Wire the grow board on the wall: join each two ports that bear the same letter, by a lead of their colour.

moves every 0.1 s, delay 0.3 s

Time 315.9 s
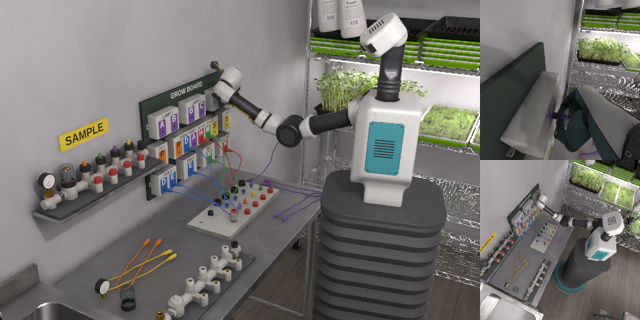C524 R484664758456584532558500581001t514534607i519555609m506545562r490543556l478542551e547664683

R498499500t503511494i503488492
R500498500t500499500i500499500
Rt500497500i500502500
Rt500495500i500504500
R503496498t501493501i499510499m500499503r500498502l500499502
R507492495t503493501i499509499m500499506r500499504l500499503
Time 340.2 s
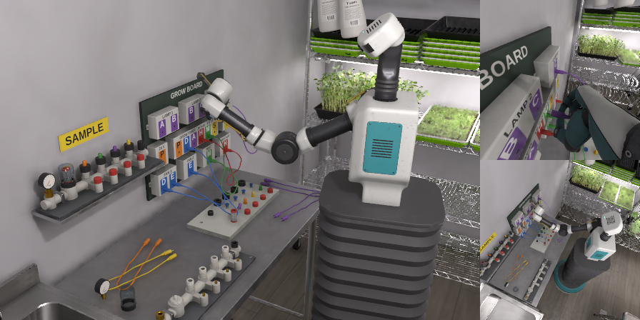C524 R473666722455584531556500583000t515536605i519556607m507545563r490543556l478542551e542670658

R493502505502504503500
R494500504
R495499502
R497497501
R497495499
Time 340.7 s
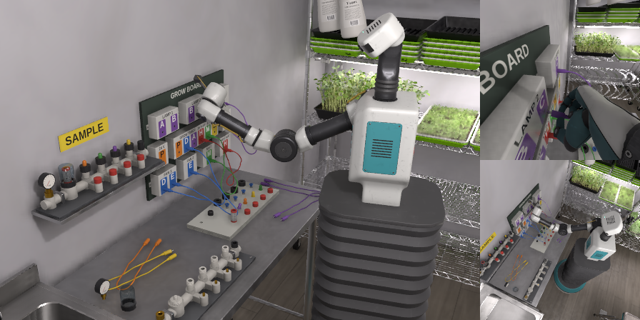C524 R470668725454581536562500578000t515536605i519556607m507545563r490543556l478542551e541668659

hold
R497496498
R498496499
R498495499
R498495499
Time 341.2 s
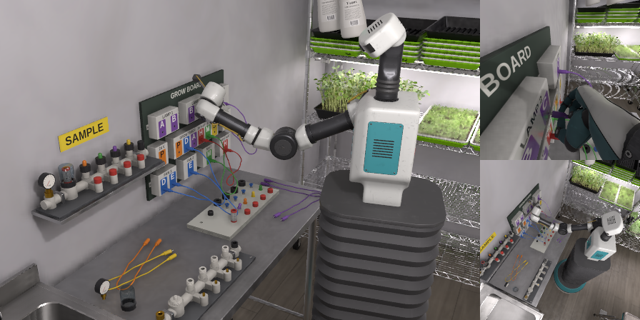C524 R469668726454581537562500578000t513536605i519556607m507545563r490543556l478542551e540666660

R498495498
R498495498
R498495498
R498495499
R499494498
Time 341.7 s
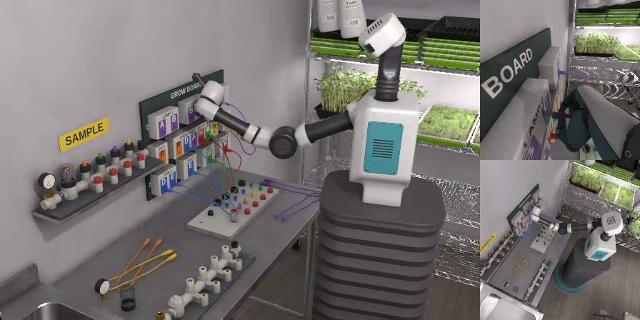C524 R468666725454581537562500578000t512536605i519556607m507545563r490543556l478542551e540665660

R499493497
R498493497
R498493498
R498493498
R498495498
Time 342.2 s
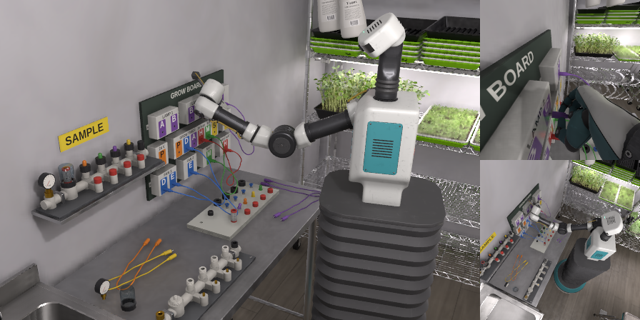C524 R468665725454581537562500578000t513536605i519556607m507545563r490543556l478542551e539664660

R497496499
hold
hold
hold
hold
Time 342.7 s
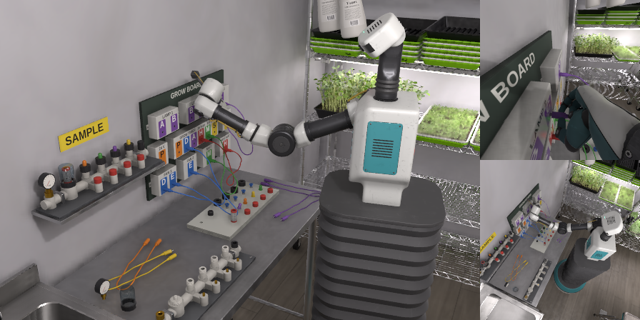C524 R468664726454581536562500578000t513536605i519556608m507545563r490543556l478542551e538663660

hold
R497495497500502500500
R496494496500505500500
hold
R497495498501501501500
R495495500
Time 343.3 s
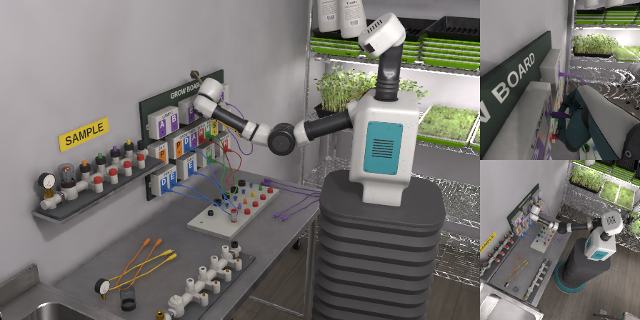C524 R468664725456581537564500577000t513536605i519556608m507545563r490543556l478542551e538662660

R493495501
R492496501500500501500
R493495501t508524484i505476483
R493496501501498502500
R493496501502496502500
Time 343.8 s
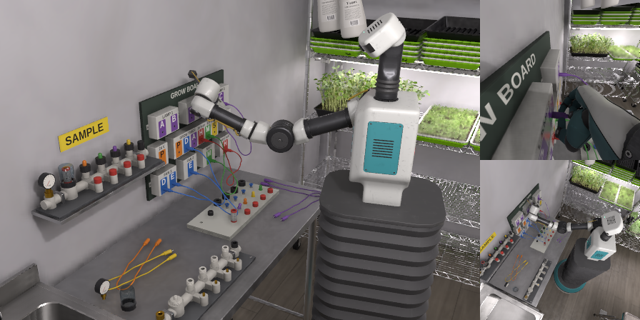C524 R466664726457581539566500575000t512536605i519556608m507545563r490543556l478542551e537660660

R493496502501497500500
R492495502499499498500
R492495501499502498500
R492495500500503500500
R492496500501502502500
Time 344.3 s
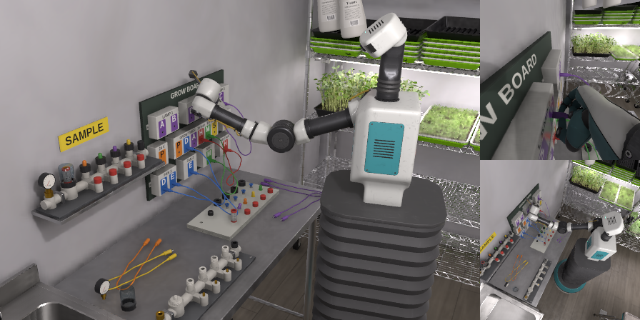C524 R466664726456581538565500576000t511537605i519556608m507545563r490543556l478542551e537660660

R492497500502500504500
R493496500501498502500
R493496501500497499500
R495496500
R497496498500498500500
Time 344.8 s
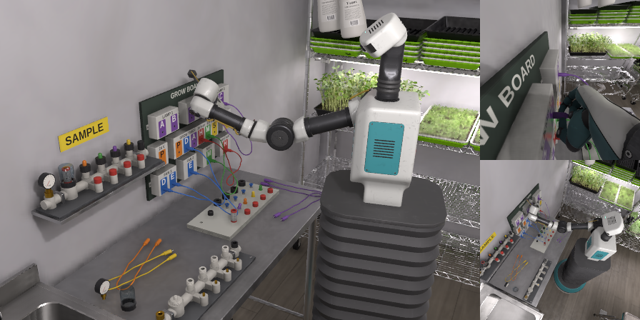C524 R466664726456580541568501573000t511537605i519556608m507545563r490543556l478542551e536658660

R497496498
hold
hold
R498497499t509521487i505478484m500500501
R500498500t507511495i502489492m500499505r500500503l500499501
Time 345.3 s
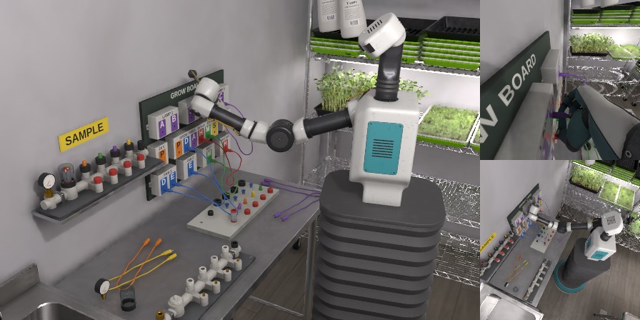C524 R466664726456581539567500575000t511537605i519556608m507545563r490543556l478542551e537659660

Rt506498500i499503498m500498508r500497505l501498504
R500498499t506493502i499508499m500499508r500498505l501498505
R502495498t506492503i499508500m500500506r500499504l500499503
R506492496t503494501i499506501m499501505r500500504l500500502
R512487493t500499499i499502500r500500505l500500502
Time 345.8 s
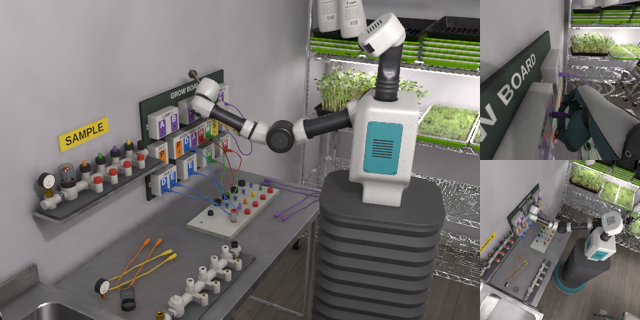C524 R466664726456581539566500575001t514535606i519559607m507543568r490541560l479540554e537660660

R516483490t499495499i499505500r500500503
R517481489t497487503i498516504r500500502l500500502
R515482490t496483508i498516507
R512486492t497487507i498513507
R509490494l500499501
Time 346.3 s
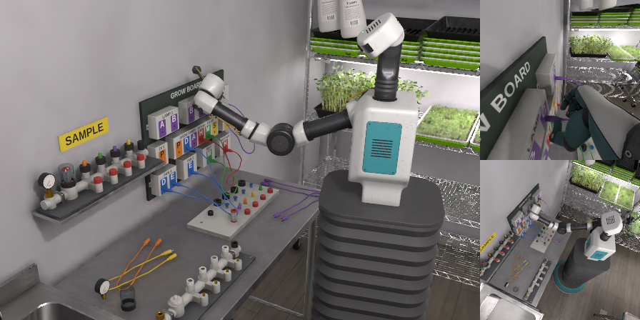C524 R471659724455581539566500575015t518526607i517568608m506544574r490540566l478540558e538662659

Rt499497502i500502502
R502497498l501499501
Rt501499500
Rt501500500
hold
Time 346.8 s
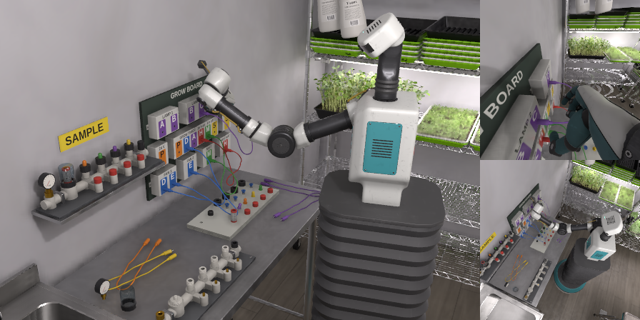C524 R475654721456581539566500575039t514510615i515585616m506544574r490540566l478539559e538663658

Rt501498502i500503503
Rt501492507i499510507
Rt500485508i500513508
Rt499482505i500513504
Rt500488502i501509501
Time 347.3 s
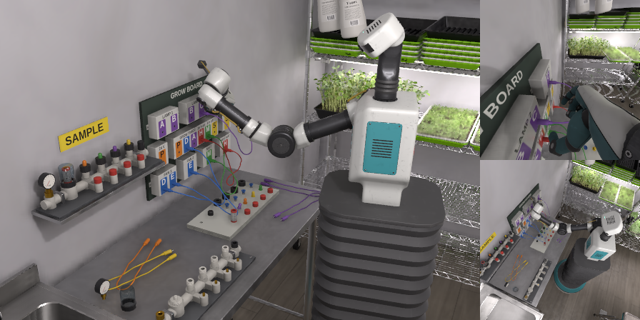C524 R475654721456581539566500575042t515508617i515587619m506544575r490540567l479539560e538663658

Rt500494499i501506499
hold
hold
hold
R504497498500498500500t500508502i500492502
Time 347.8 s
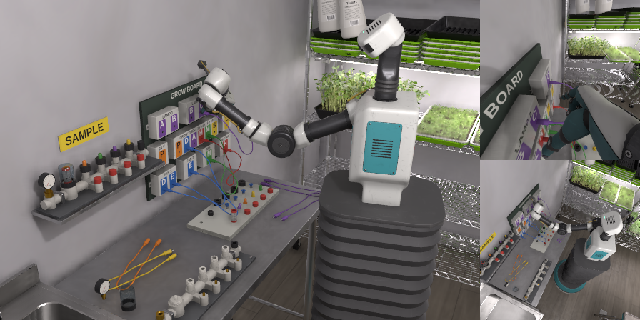C524 R475654721456581539566500575071t515488623i515605624m506544575r490540567l479539560e538663658

R507495497500496501500t500515502i500483502
R513493495499493502500
R518491493500489503500i500489500
R526489490501486503500i500490500
R531488488502484504500i500490499
R532488488503484504500t500502498i500490500
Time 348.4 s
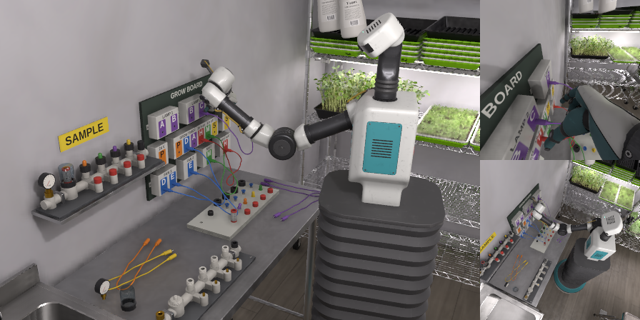C524 R478653720452580535562502579052t515500625i516590626m506544575r490540567l479539560e540666658

R528490489504486503500t500507499i500488500
R521492491504490502500t500510499i500488500
R514494494503494501500t500511500i500494500
R507496496t500511500i500495500
Rt499511500i499497500
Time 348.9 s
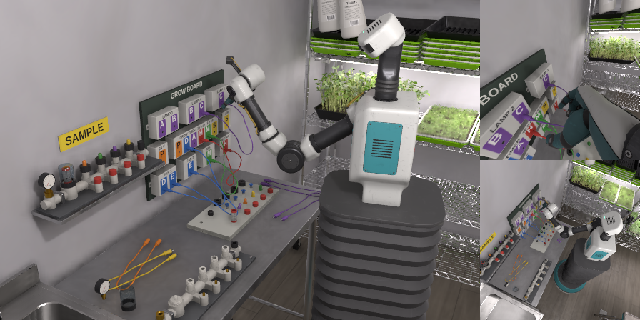C524 R492648715439576524538502592038t515507625i516575626m506544574r490540567l479539560e547678657

Rt500511500
Rt500504499i500493498m500500499r500500499l500500499
Rt502517496i503481494m500500497r500500497l500500498
Rt500504499i500496499m501500500r500500499l500501500 B500502501
Rt501514497i501490497m500500499r500500498l500501499 B502510504
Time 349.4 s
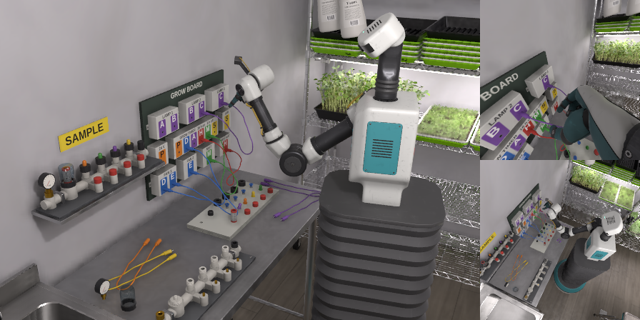C524 R495647714437575522533499594016t515524624i515566626m506544574r490540567l479539560e549680656

Rt499494502i498512503m500500502r500500501l500500501 B504520508
B506531513
B508541517
R499498495 B509550520
B510557523
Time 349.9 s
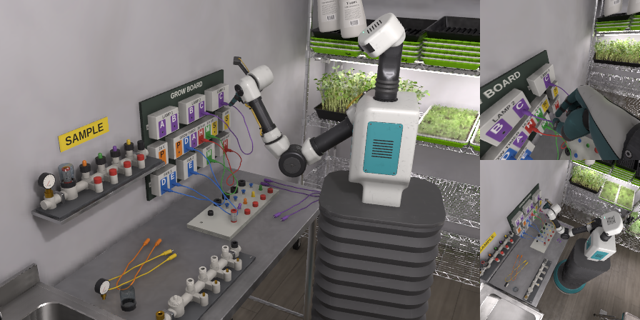C524 R493647711437575522532500595000t516536622i517555623m506544573r490540564l479540559e546680651

B511562526
B512565527
B512567528
B512567528
B512566527
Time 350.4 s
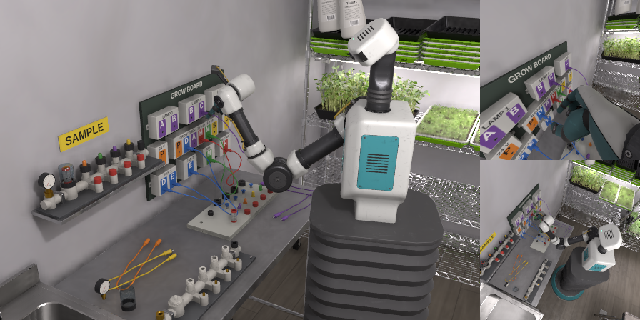C524 R473647675436575517525499597012t515528624i515565625m506544575r490540566l479539559e531680622

B512563526
B510558524
B509551521
B508543518
B507533514
